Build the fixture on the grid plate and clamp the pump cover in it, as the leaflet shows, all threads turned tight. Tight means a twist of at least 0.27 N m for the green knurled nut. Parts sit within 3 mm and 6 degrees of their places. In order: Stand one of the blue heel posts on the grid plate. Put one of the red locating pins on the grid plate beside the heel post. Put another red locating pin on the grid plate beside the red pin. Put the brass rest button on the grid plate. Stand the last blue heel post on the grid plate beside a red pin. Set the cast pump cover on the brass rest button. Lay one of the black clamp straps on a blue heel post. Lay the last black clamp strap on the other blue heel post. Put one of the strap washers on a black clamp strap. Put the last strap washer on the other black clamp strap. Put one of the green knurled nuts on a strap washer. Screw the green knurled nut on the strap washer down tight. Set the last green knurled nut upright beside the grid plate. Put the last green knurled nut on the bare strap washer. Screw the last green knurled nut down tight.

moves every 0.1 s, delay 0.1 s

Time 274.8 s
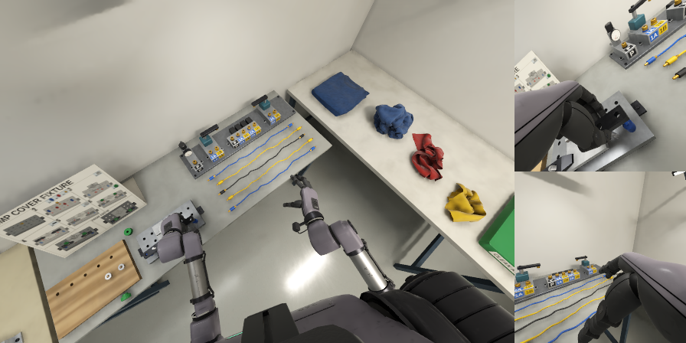C568 R534670294453575545533467589096t515488623i526605624m505606625r484606622l460602603e600635185 L417703265500600500560500420022t515473624i522435625m505435625r488457556l472460551e468651174

L499504499499501497500
L499503500499502498500
L500501501500501499500
L501502500
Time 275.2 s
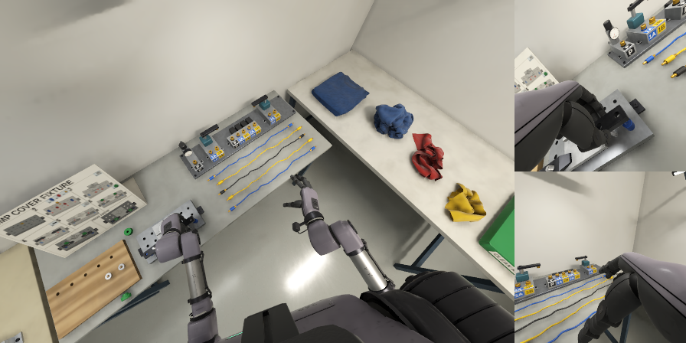C568 R534670294452575545533467589096t515488623i526605624m505606625r484606622l460602603e600635186 L417705265503600499559498419022t515472624i522435626m505435625r488457556l472460551e466651174

L500504499
L500506500
L500507500
L500504500
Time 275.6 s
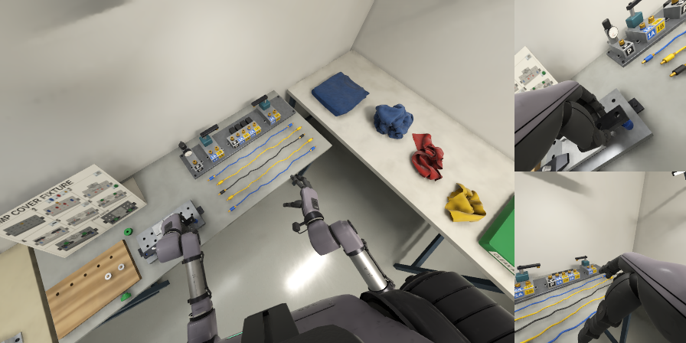C568 R534670294453575545533467589096t515488623i526605624m505606625r484606622l460602603e600635185 L417707265503600499559497419022t515472624i522435626m505435625r488457556l472460551e466651174

hold
hold
L500504500
L500510500t502482495i499511497m500509497
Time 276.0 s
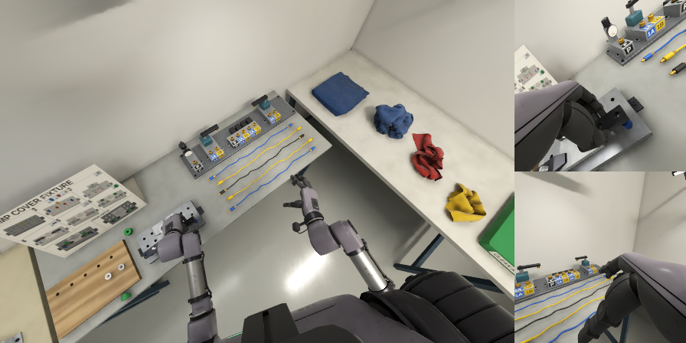C568 R534670294453575545533467589096t515488623i526605624m505606625r484606622l460602603e600635185 L417708265503600499559498419022t515472624i522435626m505435625r488457556l472460551e466651174

L500512500t501494499i500504499m500503499
L500510501t500501500i500499500m500499500
L500506500
Li500499500m500499500
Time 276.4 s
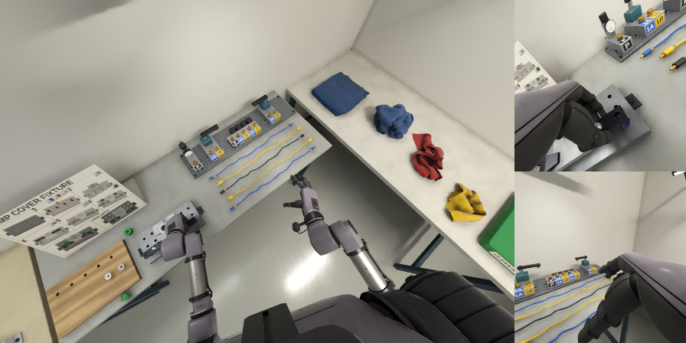C568 R534670294453575545533467589096t515488623i526605624m505606625r484606622l460602603e600635185 L417713265503600499559497419025t515475624i522434626m505434626r488457556l472460551e466652174

Lt500500499i500499500m500499500
L500500500t500502500i500497500m500497500
Lt500506500i501493500m500493500r500501503l500501502
Lr500502506l500501504
Lt500503500r500503507l500501504
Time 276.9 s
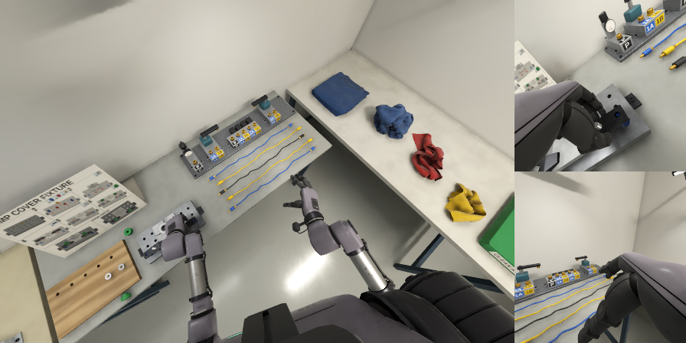C568 R534670294453575545533467589096t515488623i526605624m505606625r484606622l460602603e600635185 L417713265503600499559498419034t515478624i523429626m505429626r488458557l472460552e466652174

Lr500501506l500501505
Lr500501504
Lr500500503l500501503
Ll500501502
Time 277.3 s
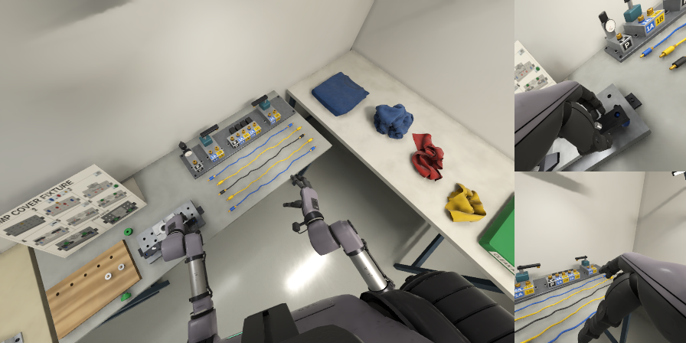C568 R534670294453575545533467589096t515488623i526605624m505606625r484606622l460602603e600635185 L417713265503600499559498419039t515480624i523426626m505426626r489460565l473461558e466652174

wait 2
L500489500
L498478499
L488471493500497500500
L477473485500495500500
